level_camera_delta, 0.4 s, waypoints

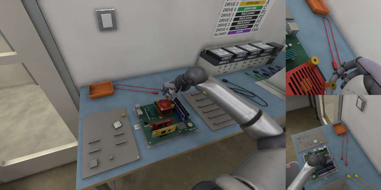R 115 415 437, 0 100 0, -51 0 86, 4, tips 15 27 90, 17 49 92, 6 38 53, -8 36 47. Base. Head -30 42. Camera 478, 0 67 74, 100 0 0

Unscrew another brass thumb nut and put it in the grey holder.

R500499501501490500496t502509496i501491495m500500500r500500500 B500500500 E499500
